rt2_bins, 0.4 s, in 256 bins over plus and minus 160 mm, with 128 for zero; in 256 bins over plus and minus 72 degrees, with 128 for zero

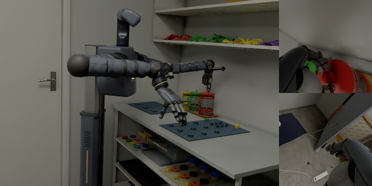R 400 -440 240, 0 0 -100, 87 -50 0, 96, tips 15 -12 123, 21 106 124, 4 106 125, -13 107 122, -28 104 102. L 569 641 210, 1 0 -100, 3 -100 0, 31, tips 15 -24 125, 24 -70 125, 7 -69 125, -10 -41 65, -22 -40 58. Base. Camera 496 -1617 565, -20 96 -19, 98 21 5

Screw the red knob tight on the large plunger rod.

0 128 128 128 128 128 128 0 128 128 128 128 128 128 128 128 128 128 128 128 128 128 128 128 128 128 128 128 137 174 128 128 128 128 128 128 128 128 128 128 129 129 128 128 129 128 128 128
